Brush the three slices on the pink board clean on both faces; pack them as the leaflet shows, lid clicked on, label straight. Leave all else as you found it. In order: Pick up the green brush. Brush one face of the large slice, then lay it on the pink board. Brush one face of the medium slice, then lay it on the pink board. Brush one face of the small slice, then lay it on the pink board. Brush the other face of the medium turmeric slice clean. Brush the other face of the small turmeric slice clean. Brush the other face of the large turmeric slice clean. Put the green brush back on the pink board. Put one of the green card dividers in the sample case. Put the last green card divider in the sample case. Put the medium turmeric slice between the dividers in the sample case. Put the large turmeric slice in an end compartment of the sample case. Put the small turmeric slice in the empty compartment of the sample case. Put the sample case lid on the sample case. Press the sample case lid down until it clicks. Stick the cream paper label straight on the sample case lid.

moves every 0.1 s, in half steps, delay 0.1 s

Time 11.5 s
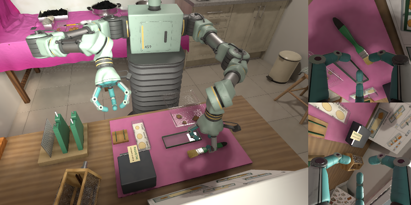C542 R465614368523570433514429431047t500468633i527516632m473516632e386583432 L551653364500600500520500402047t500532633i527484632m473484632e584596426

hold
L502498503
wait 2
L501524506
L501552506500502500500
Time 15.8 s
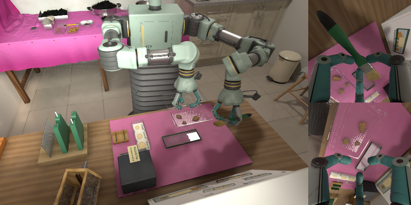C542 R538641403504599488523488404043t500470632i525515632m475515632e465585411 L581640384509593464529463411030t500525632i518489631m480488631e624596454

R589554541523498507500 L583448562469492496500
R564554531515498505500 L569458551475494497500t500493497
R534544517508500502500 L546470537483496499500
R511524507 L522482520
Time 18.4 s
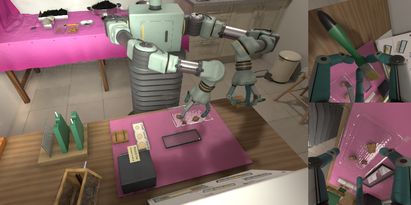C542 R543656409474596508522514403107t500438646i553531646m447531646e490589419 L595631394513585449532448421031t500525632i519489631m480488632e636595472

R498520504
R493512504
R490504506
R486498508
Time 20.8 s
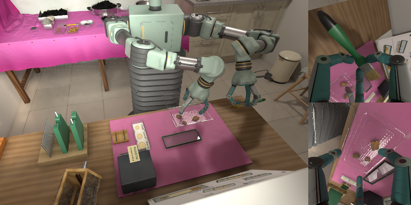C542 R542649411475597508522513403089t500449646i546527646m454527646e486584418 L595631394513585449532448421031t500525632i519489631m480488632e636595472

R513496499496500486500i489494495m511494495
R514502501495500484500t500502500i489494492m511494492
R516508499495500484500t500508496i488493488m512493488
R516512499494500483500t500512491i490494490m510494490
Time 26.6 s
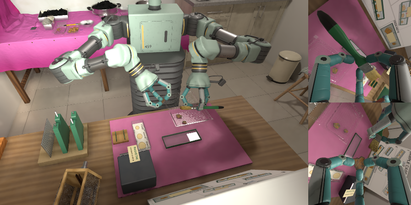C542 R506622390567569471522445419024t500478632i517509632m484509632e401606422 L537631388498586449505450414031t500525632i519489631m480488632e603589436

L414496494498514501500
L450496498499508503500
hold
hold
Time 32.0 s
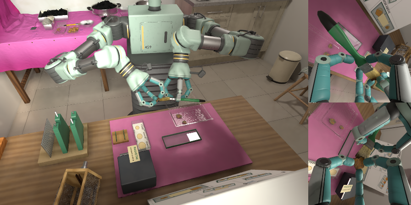C542 R504620389570564470519441421024t500478632i517509632m484509632e399607424 L523623392493586449499449414031t500525632i519489632m480488632e596582432

L470528481
L463518490
L474502504
L496486517
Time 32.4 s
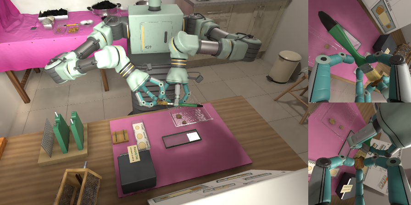C542 R504621389570564470519442421024t500478632i517509632m484509632e399607424 L519627389493586450498449414031t500525632i519489632m480488632e591584429

L515476521
Rt500504497i498497498m500499500 L527472521i500504499m502506498
L532474518m501505498
L526490508
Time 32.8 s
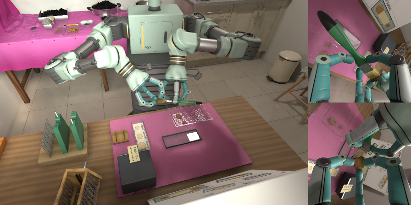C542 R504620389570564470519441421024t500478632i517509632m483508632e399607424 L521624392493586449499449414031t500525632i519489632m480487632e594582431

R499500503501500502500 L517510497
R487508506506504506500 L512526485
R473518510514508510500 L511534477
R456530513520512518500 L502534473
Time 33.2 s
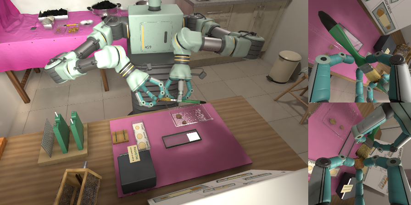C542 R503621389569566470520443420024t500478632i517509632m483508632e398606424 L524626391493586449498449414031t500525632i519489632m480487632e597584432

R447540516526514524500 L492532472
R442544517528518527500 L488520481
R439548516530520529500
R439548516528520530500
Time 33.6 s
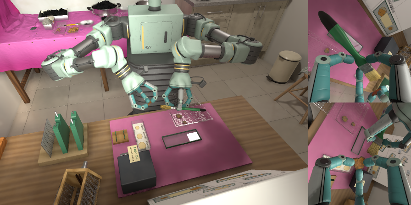C542 R493629391556579475518459411024t500478632i517509632m483508632e395603425 L523631386493586450498449414031t500525632i519489632m480487632e595588431

R441550518528520530500
R441550518525520529500
R441552518523522530500
R441554518523522530500
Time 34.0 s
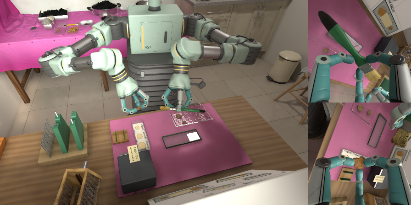C542 R482639394539591483513477404024t500478632i517509632m483508632e394600426 L523631386493586449498449414031t500525632i519489632m480487632e595588431

R441554518522524531500
R441556518522524531500
R441560518520524532500
R442564517518524533500
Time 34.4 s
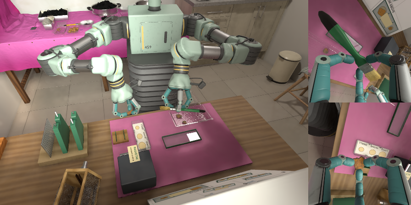C542 R470649397519598492502491400024t500478632i517509632m483508632e393599426 L523631386493586449499449414031t500525632i519489632m480487632e595588431

R444568516516522533500
R458566512510516524500
R475560509507510515500
R491546505
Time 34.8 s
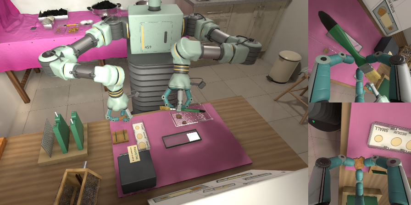C542 R461661399502600499490499400024t500478632i517509632m483509632e394601425 L523631386493586449499449414031t500525632i519489632m480487632e595588431

R498534504
R501518502
hold
hold
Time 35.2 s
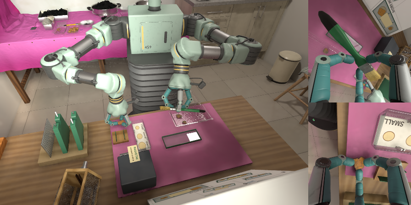C542 R460667399500600500489500401024t500478632i517509632m483509632e395604426 L523631386493586449499449414031t500525632i519489632m480487632e595588431

hold
Rt500503498i498497498 L524498504500496500500
R501492502t500501499i499499499m500499500 L551498506500492500500
R504470502t500499500i501500500m499500500 L585498511500486500500
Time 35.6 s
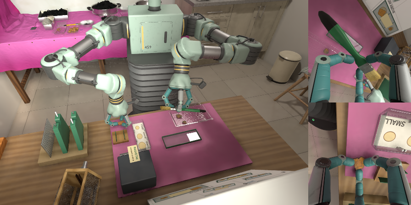C542 R460667399500600500489500401024t500478632i517509632m483508632e395604426 L526631387494586449500449414031t500525632i519489632m479487632e598588432

R509446504496500498500t500498500i502501500m498501500 L603496514501484502500
R537434510486502492500t500496500i503502500m497502500e507484493 L614496514501482502500
R566438516474504488500t500495500i504503500m496503500 L617496515502480499500e580510557
R594450522466506483500t500497500i505503500m496503500 L617498515502480499500
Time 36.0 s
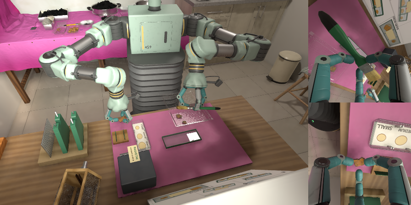C542 R465658400504600493488494401030t500474632i519511632m481510632e396601425 L545631389499586449509450414031t500525632i519489632m480487632e611588441

R605460522464508480500 L617500515500480500500
R612464522467508481500m498502501 L616498513500480500500
R617466522473508484500t500500501 L612498513499480498500
R620468522483508487500 L594496512499484498500
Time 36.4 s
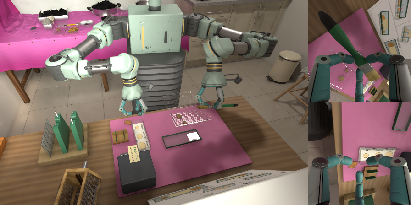C542 R484652404514595473482476405037t500473632i523513632m478512632e406601418 L565631391505586450520450416031t500525632i519489632m480487632e624590453

R620472522493508493500i500501500m499501500e619500453 L575496510499486498500
R621474521503508498500 L542496507
R620476520514508503500
R619478518524508509500 L501498502
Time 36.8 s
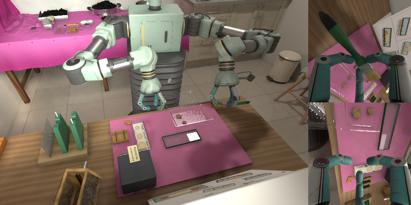C542 R506647407514595472476476406038t500473633i523513632m477513632e429600411 L576631392509586450525449417031t500525632i519489632m480487632e629590460

R617482517532508513500 L498498501
R611488516536508516500e644486493
R601496515536506516500e626494502
R574512513529504513500e599506507
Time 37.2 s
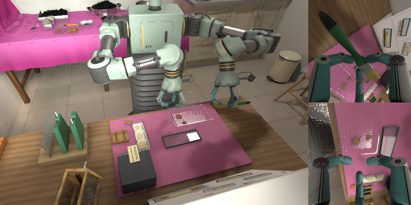C542 R525646411504600491473493404038t500473633i523514632m477513632e454596409 L576632392509586450524450417031t500525632i519489632m480487632e629590459

R547524508520502509500e566514508
R521522504
R506512501
hold
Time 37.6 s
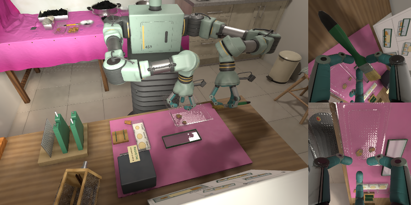C542 R532649412500600500472500404038t500473633i523514632m477513632e462598410 L576631392509586450524450417031t500525632i519489632m480487632e628590459

hold
hold
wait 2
R497496502 L497496502
R494496501 L494496501
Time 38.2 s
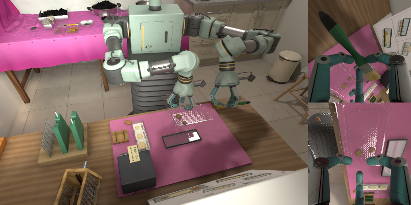C542 R532649412500600500473500404038t500473633i523514632m477513632e462598410 L576631392509586450524450417031t500525632i519489632m480487632e629590459

hold
hold
hold
hold
R492498510506508501500t500494502i508504504m493504504
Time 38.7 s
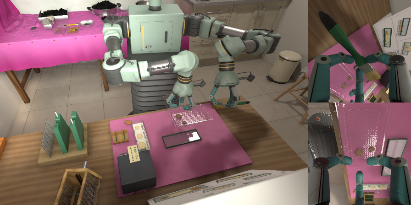C542 R531649411500600500473500404038t500473633i523514632m477513632e461598410 L575631392509586450524450417031t500525632i519489632m480487632e628590459

R483498518510514505500t500490508i515508514m485509514
R470500528517524508500t500476513i517510512m483510512
R464502534518528510500t500473511i521512509m479512509
R462504538522530512500t500476506i518511503m482511503
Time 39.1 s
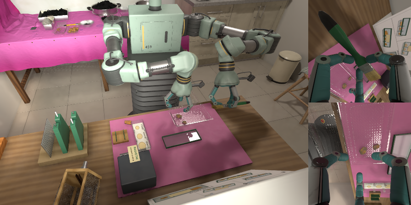C542 R527650415496600508461506408078t500452645i540523645m460523645e460600410 L575631392509586450524450417031t500525632i519489632m480487632e628590459

R460506539520530513500
R460510539521530515500
R464516536518530515500i503501500
R474528526515522512500
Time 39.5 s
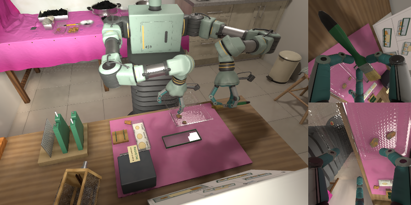C542 R521651422491597521444513418107t500438647i553531646m447531646e457603410 L575631392509586450524449417031t500525632i519489632m480487632e628590459

R483540515509512506500e495544508
R493540507e500538507
R498534504
R507518503
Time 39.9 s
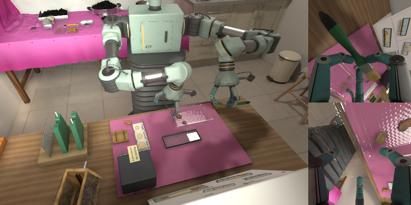C542 R519658424489596526440514421108t500438647i554531646m447531646e456610411 L575631392509586450524450417031t500525632i519489632m480487632e628590459

R512506504
R518498506
R519498505
R519498505
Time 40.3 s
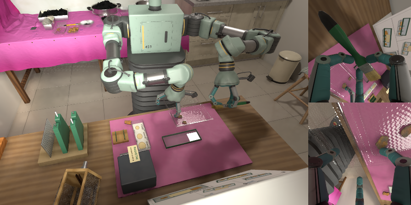C542 R522659424489596526440514421108t500438647i553531646m447531646e458610411 L575631392509586450524450417031t500525632i519489632m480487632e628590459

R520498506
R519498507
R519498507
R519498505
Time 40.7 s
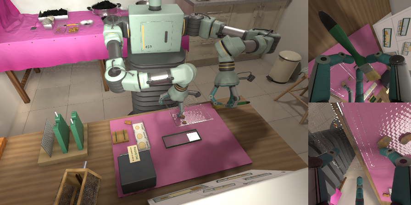C542 R525659425489596525440514421108t500438647i553531646m447531646e462610412 L575631392509586450524450417031t500525632i519489632m480487632e628590459

R518496506
R512494504
R505490504
R499480503
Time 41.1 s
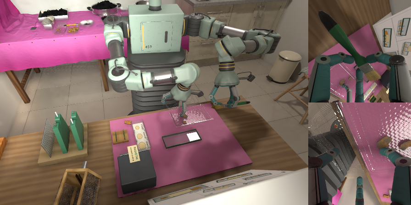C542 R528659426489596525440514421108t500438647i553531646m447531646e465610412 L575631392509586450524450417031t500525632i519489632m480487632e628590459

R496468500
R494456501
R497450502
R497462502
